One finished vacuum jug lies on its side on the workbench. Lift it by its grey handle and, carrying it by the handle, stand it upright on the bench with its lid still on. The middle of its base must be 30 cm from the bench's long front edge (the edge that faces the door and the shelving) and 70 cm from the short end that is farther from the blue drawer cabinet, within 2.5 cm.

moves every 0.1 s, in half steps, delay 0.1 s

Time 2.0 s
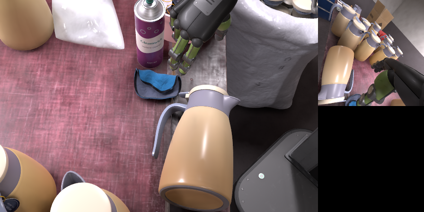C566 R520645343500600500426500433084t516498613i526600610m507602614r488546565l474544560e571579299

Rr500500499
Re494490501
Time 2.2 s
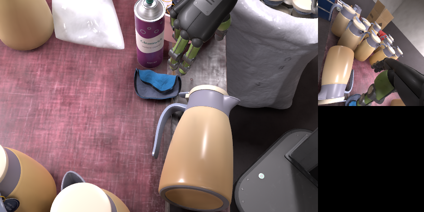C566 R520645343500600500426500433084t516498613i526600610m507602614r488546564l474544558e571579299

R502500500e490482502
Re489476504
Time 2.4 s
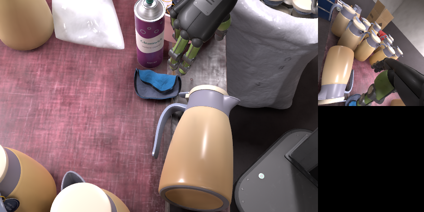C566 R520644343500600500426500433084t516498613i526600610m507602614r488546564l474544558e571577299

Re487474505
R502500498e485470505
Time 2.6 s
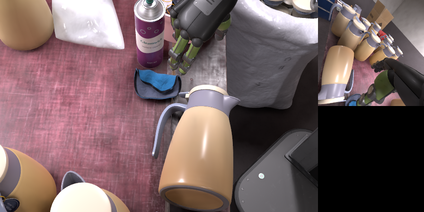C566 R520645343500600500426500433084t516498613i526600610m507602614r488546564l474544558e569574299

Re483466506
Re479464509
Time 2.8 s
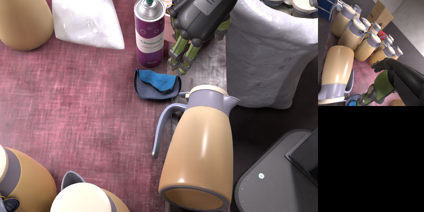C566 R520645343500600500426500433084t516498613i526600610m507602614r488546564l474544558e568571300

Re477464509
Re475464509
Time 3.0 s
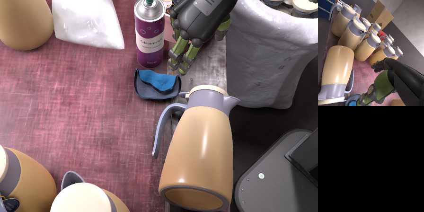C566 R520645343500600500426500433084t516498613i526600610m507602614r488546564l474544558e565567301

Re476462511
Re474462514
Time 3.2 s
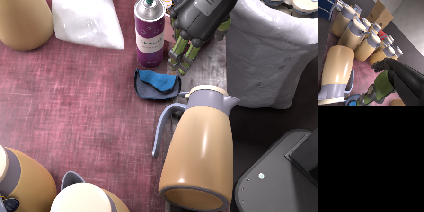C566 R520645343500600500426500433084t516498613i526600610m507602614r488546564l474544558e563563302

Re474464514
Re474466514
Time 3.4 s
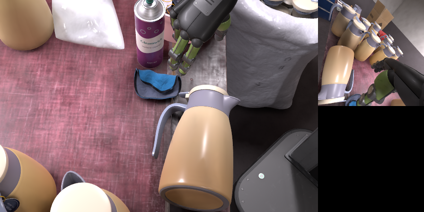C566 R520645343500600500426500433084t516498613i526600610m507602614r488546564l474544558e560559303

Re474468514
Re474470514
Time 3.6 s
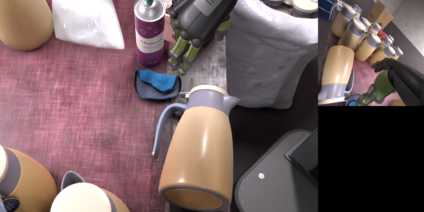C566 R520645343500600500426500433084t516498613i526600610m507602614r488546564l474544558e558556304

Re478474513
Re482478510
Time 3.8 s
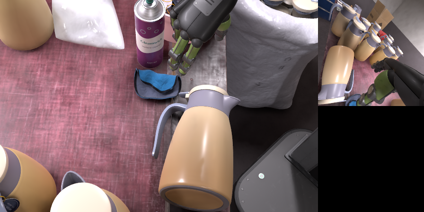C566 R520645343500600500426500433084t516498613i526600610m507602614r488546564l474544558e555553306

R502496500e484482510
Re487486507
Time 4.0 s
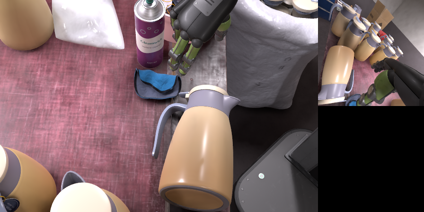C566 R520645343500600500426500433084t516498613i526600610m507602614r488546564l474544558e554551307

hold
hold
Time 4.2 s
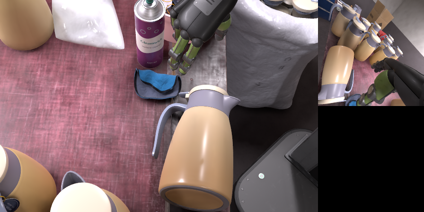C566 R520645343500600500426500433084t516498613i526600610m507602614r488546564l474544558e553550307

hold
hold
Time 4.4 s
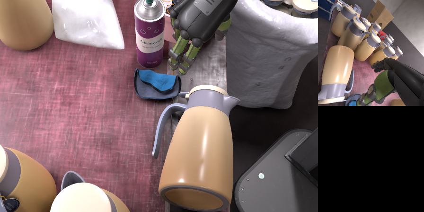C566 R520645343500600500426500433084t516498613i526600610m507602614r488546564l474544558e553550307

R498500498500508498500t500502500i500499500m500498500
R493502497497516497500t500507500i500494502m500493500
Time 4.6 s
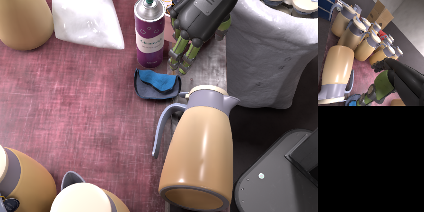C566 R520645343501600499423500436084t516499613i526599610m507601614r488546564l474544558e553550307

R489506496497526495500t500512500i500490503m500488500
R487510497496532493500t500511500m500488500
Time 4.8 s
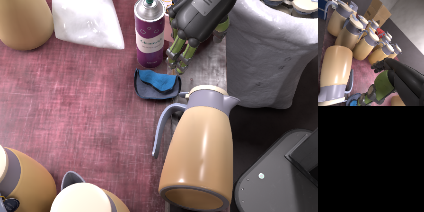C566 R519646342503600498419501441074t516505614i526595611m506595614r488546564l474544558e553550306

R487510497496536491500t500511500i500491502m500488500
R485512497496536491500t500511500i500489502m500488500
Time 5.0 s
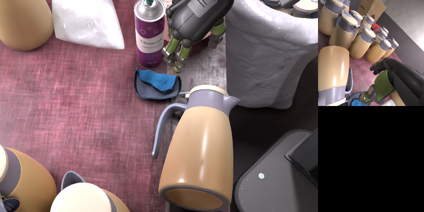C566 R517647342506600496412503452061t516511614i526589613m506588614r488546564l474544558e554551305

R483514498496536491500t500510500i500488501m500488500
R483516496496536493500t500509500i500489501m500489500
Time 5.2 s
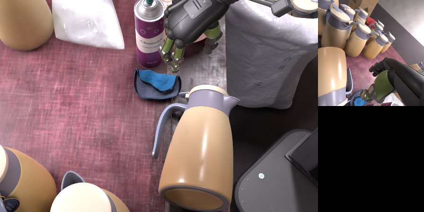C566 R515649342509599493406506467044t516519614i526580614m506578614r488546564l474544558e554551305

R485516495496536493500t500509500i500491500m500495500
R485516495496536493500t500502499i500501500
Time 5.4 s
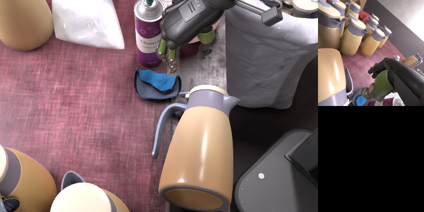C566 R513651341511599490403509479034t516524614i526574614m506574614r488546564l474544558e554551304

R485518495496536491500t501516496i499495500m500491498r500500498l500500499
R485520495496536491500t500503500i500498500m500498500r500501500l500500501
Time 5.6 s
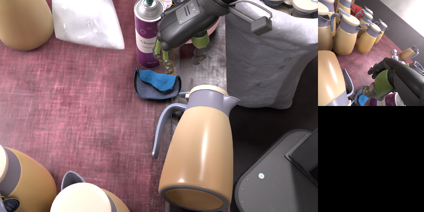C566 R512653341513598487401512492026t517530612i526574614m506570614r488546563l474544557e554552303

R483524496496536493500i500497500r500500501l500500501
R485526495496536493500t501507498i500495499m500497499r500499500l500500499
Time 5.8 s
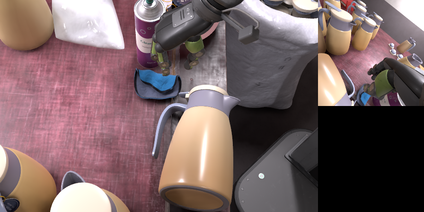C566 R510656340514598484401515504027t516529613i526572614m506571614r488546564l474544558e554553303

R485528497494536493500t500498500i500501500m500502500r500499500l500500499
R485530497494536493500t500497501i500502500
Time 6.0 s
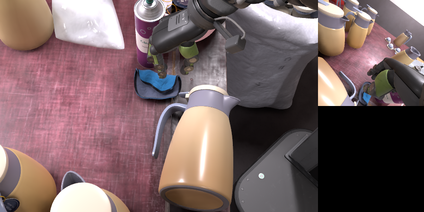C566 R508658340514597481402517514020t517533612i525569614m506570614r488546563l474544557e553553303

R487532499496534491500l500500501
R489536498496534491500r500501500
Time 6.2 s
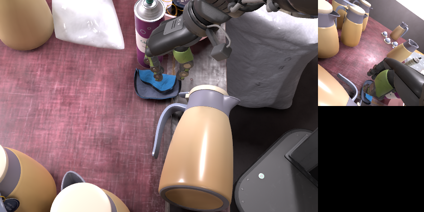C566 R507663340515596476407522528028t516528613i525570614m506573614r488546563l474544558e551554304

R489540498496536491500
R492546500496536493500
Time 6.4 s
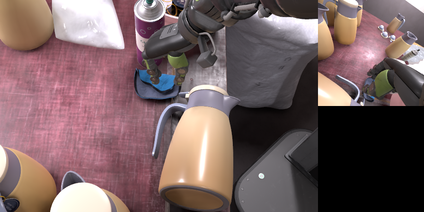C566 R505667340515595473412526540028t516527614i525570614m506573614r488546563l474544558e549556306

R497554503496536493500
R501560506496534493500
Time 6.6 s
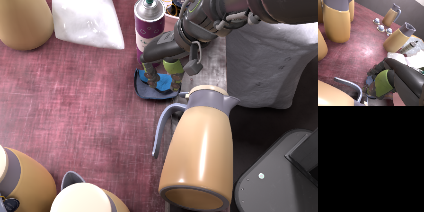C566 R505673340514594469418529550028t516527614i525570614m506573614r488547563l474544558e546559307

R504558507496528493500
R506548507497520495500
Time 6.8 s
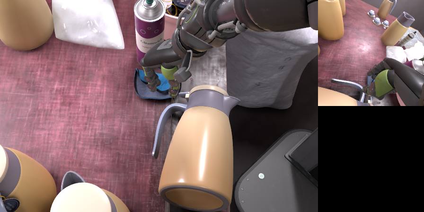C566 R505678341514593467423531556028t516527614i525570614m506573614r488547563l474544558e542563309

R505526503500510498500
R504508499
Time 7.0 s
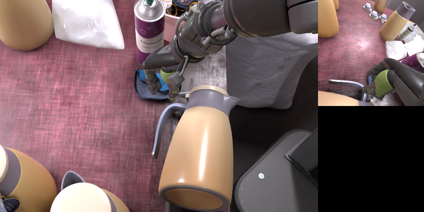C566 R505682341514593466426532559028t516527614i525570614m506573614r488547563l474544558e541565310

hold
R502498500
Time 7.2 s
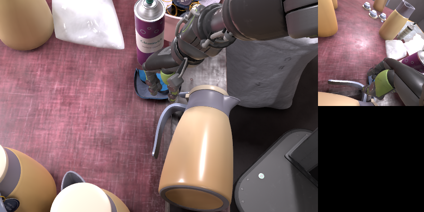C566 R505682341513593466426532559028t516527614i525570614m506573614r488547563l474544558e541565309

hold
R503512503
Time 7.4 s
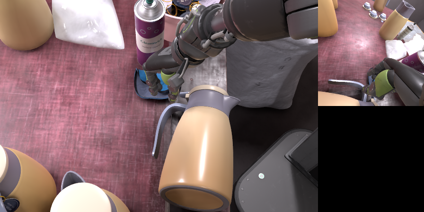C566 R505682341513593467426532559028t516527614i525570614m506573614r488547563l474544558e541565309

R505534505e487542486
R507556505
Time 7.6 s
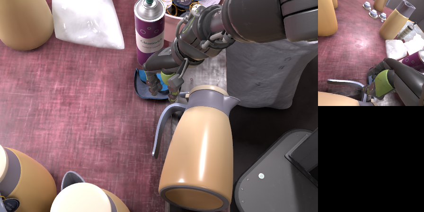C566 R506685342514593467426532559028t516527614i525570614m506573614r488547563l474544558e539569308

R510570500
R511570494500500502500
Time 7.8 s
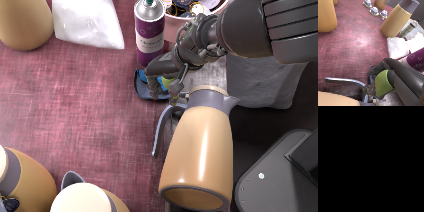C566 R507694342514593466426532559028t516527614i525570614m506573614r488547563l474544558e538577307

R510560488
R509546486
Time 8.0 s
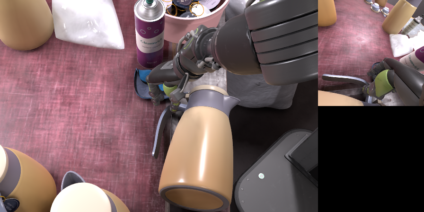C566 R507700341513593466426532559028t516527614i525570614m506573614r488547563l474544558e537583306

R508532488
R504522491
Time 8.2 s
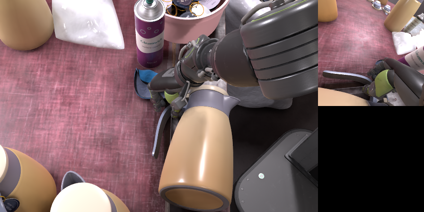C566 R508703340513593467426532559028t516527614i525570614m506573614r488547563l474544558e537587305

R503514493
R503508495
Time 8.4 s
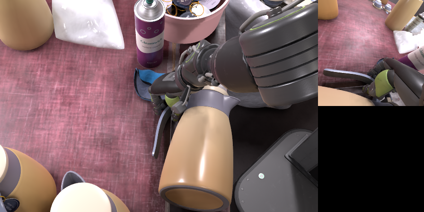C566 R508704339513593467426531559028t516527614i525570614m506572614r488547563l474544558e537588305

hold
R503504497
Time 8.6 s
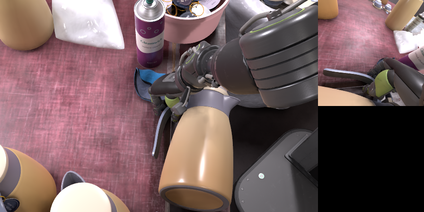C566 R508704339512594467426531559028t516527614i525570614m506572613r488547563l474544558e538589304

hold
Rt500507500i500494499m500498501
Rm500498501
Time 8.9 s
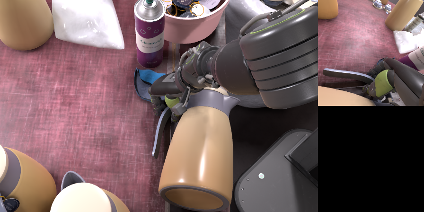C566 R508705339512594467426531559025t516529614i525568614m507571613r488547563l474544558e538589304

Rt500506500i500495499m500497501
Rt500506500i501495499m500497501
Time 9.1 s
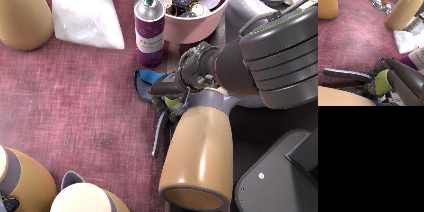C566 R508705339513594467426531559016t516533614i525562613m506568614r488547563l474544558e538589304

Rt500506500i501500500m500497501
Rt500506500m500497501
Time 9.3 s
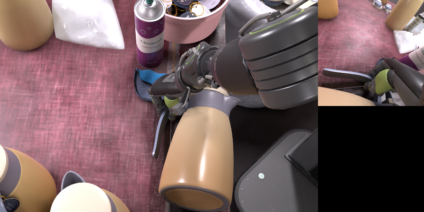C566 R508705339513594467426531559011t516536614i526560612m506565614r488547563l474544558e538589304

Rt500502499m500496500
Rm500496500
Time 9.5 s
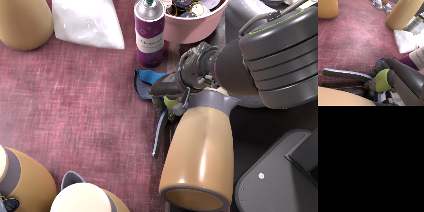C566 R508705339513593467426531559009t516537614i526561612m506563614r488547563l474544558e538589304

Rm500496500
Rm500496500
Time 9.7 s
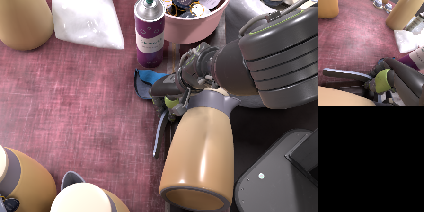C566 R508705339513593467426531559008t516536614i526561612m506560614r488547563l474544558e538589304

Rt501509497i499496499m500498499
Rt503525489i498489496m499492495r500500498l500500498
Rt506537479i497483494m499485492l501500498
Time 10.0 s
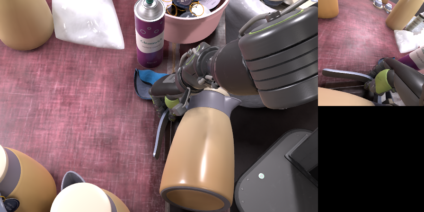C566 R508705339513593467426531559006t516537613i525560612m506560614r488547563l474544558e538589304

R502498500t507540475i497482492m499483490r500500498l501500498
Rm500484491r500500498l501500498
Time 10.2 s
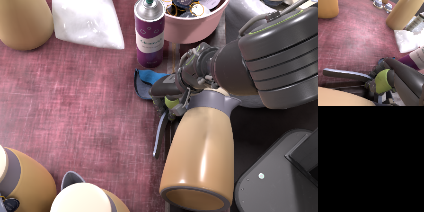C566 R508705339513593467426532559004t515539613i525559612m504559613r488547562l474544557e537589305

Rt508538476i497482492r500500498
Rt508537477i497481492m500483491r500500498l500500498
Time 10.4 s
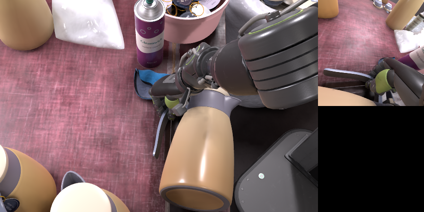C566 R508705339513593467426532559004t515540612i525560612m506560613r488547560l475544555e538589304

Rr500500498l500500498
hold
Rr500500498l500500498
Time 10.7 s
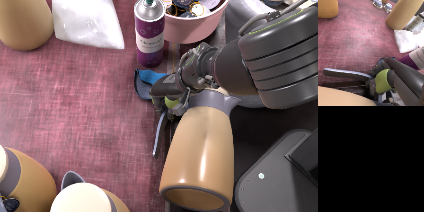C566 R508705339513593467426531559003t516540612i527559612m505560613r488547557l475544552e538589304

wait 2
R503496497r500501498l500501499
hold
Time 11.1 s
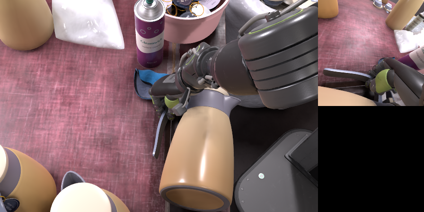C566 R508705339513593467426531559003t516540612i527559612m505560613r488547557l475544552e538589304

hold
hold
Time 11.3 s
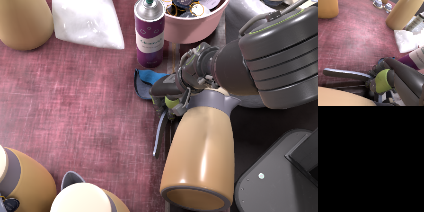C566 R508705339513593467426531559003t516540612i527559612m505560613r488547556l475545551e538589304

Re494498511
R502498502e483480534
